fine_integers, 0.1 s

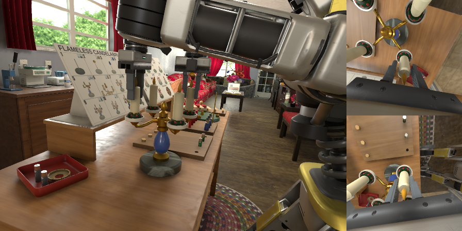R 372 -88 250, 0 0 -100, -99 -15 0, 27. L 499 53 250, 0 0 -100, -5 100 0, 38. Base. Camera 186 566 340, 34 -91 -24, -93 -36 7
37165,-8776,24967,23811,-20486,-27,2683,49901,5329,24969,-759,31366,-22,3782,0,0,0

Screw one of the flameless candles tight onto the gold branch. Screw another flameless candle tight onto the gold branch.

37152,-8797,24988,23828,-20474,-22,3783,49895,5316,24974,-770,31365,-23,3782,6,1,-1
